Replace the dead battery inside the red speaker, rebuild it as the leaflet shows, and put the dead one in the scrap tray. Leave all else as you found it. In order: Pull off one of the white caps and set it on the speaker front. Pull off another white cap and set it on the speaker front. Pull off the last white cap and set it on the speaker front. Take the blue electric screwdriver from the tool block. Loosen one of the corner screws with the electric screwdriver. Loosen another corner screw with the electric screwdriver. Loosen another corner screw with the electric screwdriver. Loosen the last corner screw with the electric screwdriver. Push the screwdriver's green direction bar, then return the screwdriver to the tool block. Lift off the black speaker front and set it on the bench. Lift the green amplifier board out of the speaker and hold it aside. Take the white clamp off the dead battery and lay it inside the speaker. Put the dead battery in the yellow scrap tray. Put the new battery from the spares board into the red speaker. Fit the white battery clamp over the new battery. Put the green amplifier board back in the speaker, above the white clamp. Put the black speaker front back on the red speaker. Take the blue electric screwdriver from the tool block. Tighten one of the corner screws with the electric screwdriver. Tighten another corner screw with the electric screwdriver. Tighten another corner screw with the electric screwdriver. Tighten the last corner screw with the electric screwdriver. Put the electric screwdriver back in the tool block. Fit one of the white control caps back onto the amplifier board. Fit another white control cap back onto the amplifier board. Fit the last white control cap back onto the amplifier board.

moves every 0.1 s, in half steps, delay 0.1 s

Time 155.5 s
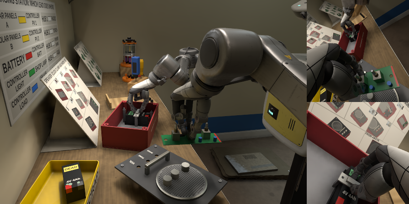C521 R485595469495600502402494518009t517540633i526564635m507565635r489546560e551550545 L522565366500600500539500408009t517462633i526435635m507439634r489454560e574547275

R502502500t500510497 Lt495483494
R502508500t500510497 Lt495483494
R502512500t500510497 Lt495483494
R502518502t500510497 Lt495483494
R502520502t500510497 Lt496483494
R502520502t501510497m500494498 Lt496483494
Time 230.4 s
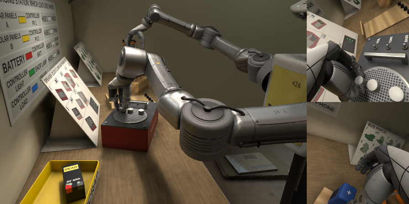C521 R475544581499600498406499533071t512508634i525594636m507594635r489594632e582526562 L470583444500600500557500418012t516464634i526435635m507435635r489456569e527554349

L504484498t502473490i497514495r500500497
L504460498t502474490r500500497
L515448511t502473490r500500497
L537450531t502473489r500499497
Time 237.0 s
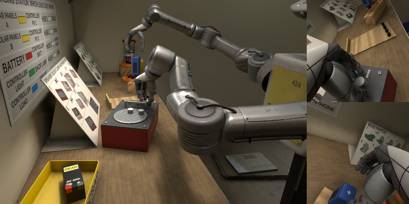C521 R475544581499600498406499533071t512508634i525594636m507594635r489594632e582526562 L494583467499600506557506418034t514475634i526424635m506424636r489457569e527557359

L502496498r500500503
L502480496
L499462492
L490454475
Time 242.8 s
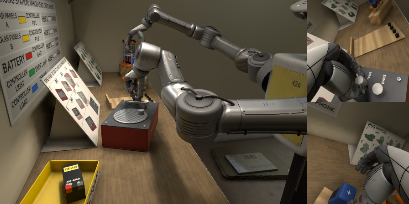C521 R475544581499600498406499533071t512508634i525594636m507594635r489594632e582526562 L484582469503600506557503418012t516464634i526436635m507436635r489454560e526554364

Lt502472489
Lt502472489
Lt502472489
Lt502472489
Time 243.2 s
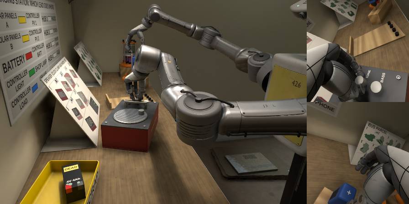C521 R475544581499600498406499533071t512508634i525594636m507594635r489594632e582526562 L484583469503600506557503418012t516464634i526436635m507436635r489454560e526555364

L504500498t502470488i497515494
L504504498t502470488i497516494m499513494
L502508498t502470488
L502510498t502470488
L502512498t502470488
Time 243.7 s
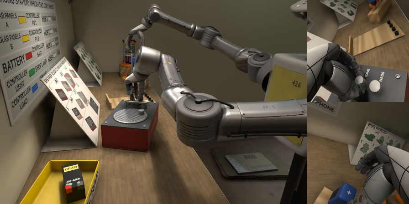C521 R475544581498600498406499533071t512508634i525594636m507594635r489594632e582526562 L484585469503600506557503418012t516464634i526436635m505436635r489454560e527556364

L502516498t502470488
L502518498t502470488
Lt502470488
L502512498t501470488
L502504498t501470488
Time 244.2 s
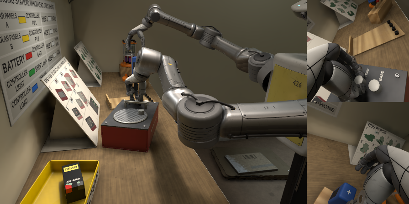C521 R475544581498600498406499533071t512508634i525594636m507594635r489594632e582526562 L484585469503600507557504418012t516464634i526436635m505437635r489454560e527556364

L502498498t501470488
L502494498t501470488
L502492498t501470488
L502490498t501470488
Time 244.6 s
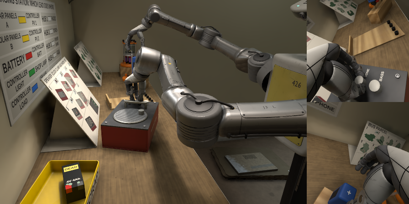C521 R475544581499600498406500533071t512508634i525594636m507594635r489594632e582526562 L484584469503600506557503418012t516464634i526436635m505437635r489454560e527556364

L502490498t501470488
Lt501470487
Lt501470487
Lt501470487
Lt501470487
Lt500484495i498509497m501507497
Lt500501500i500501500m500501500
Li500499500m499500500
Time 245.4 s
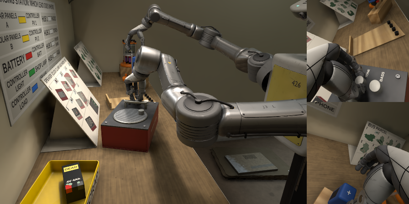C521 R475544581499600498406499533071t512508634i525594636m507594635r489594632e582526562 L484584469503600506557503418013t516465634i526435636m506436635r489454560e526555364

Lm499499500
Lt500499499i500499499m500499499
Lt500500499m500499499
Lt499504500i500495500m500495500r500500501
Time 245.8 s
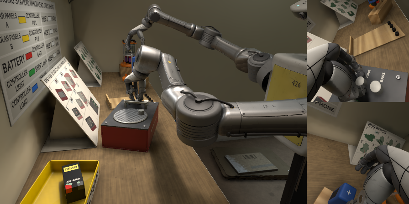C521 R475544581499600498406499533071t512508634i525594636m507594635r489594632e582526562 L484583469503600506557503418017t516467634i526433635m505434635r489454560e526555364

Lt499508500i499491500m501491500r500502505
Li499491500m501491500r500503507
Li500495500r500502507
Lt500501500i500499500m501498500r500501506
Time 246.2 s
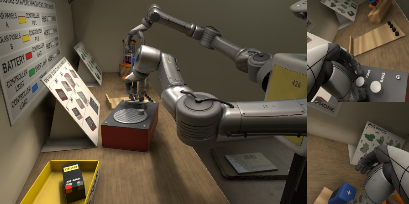C521 R475544581499600498406499533071t512508634i525594636m507594635r489594632e582526562 L484583469503600506557503418034t514474634i526424635m506425635r489457567e526555364

Lr500500504
L504488496
L504470496
L505458484500500502500
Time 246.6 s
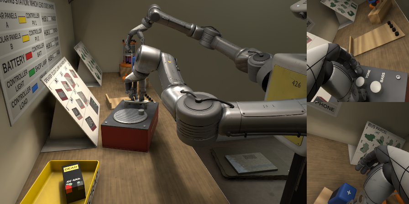C521 R475544581499600498406499533071t512508634i525594636m507594635r489594632e582526562 L484582469503600506557503418034t514474634i526424635m507424635r489457571e526554364

L511456461498500502500
L515464437496500502500e498478450
L516480421494502502500
L517492416494502502500
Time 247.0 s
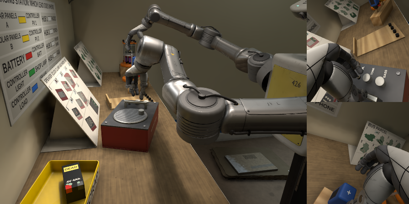C521 R475544581499600497406499533071t512508634i525594636m507594635r489594632e582525562 L486574459501600504557503418034t514474634i526424635m507424635r489457571e526550353

L518498420494500500500
L515500433496500500500
L512502449496500500500
L507504467
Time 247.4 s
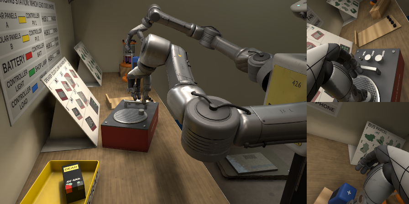C521 R475544581499600498406499533071t512508634i525594636m507594635r489594632e582526562 L489574444500600501557501418034t514474634i526424635m507424635r489457571e528551340

hold
hold
hold
L504508496
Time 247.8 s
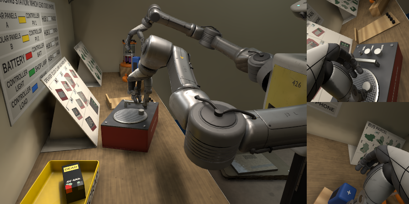C521 R475544581499600498406499533071t512508634i525594636m507594635r489594632e582526562 L489575441500600500557500418034t514474634i526424635m507424635r489457571e528551339

L504516494498502500500
L502522494
L502526498500500500500
L502530500
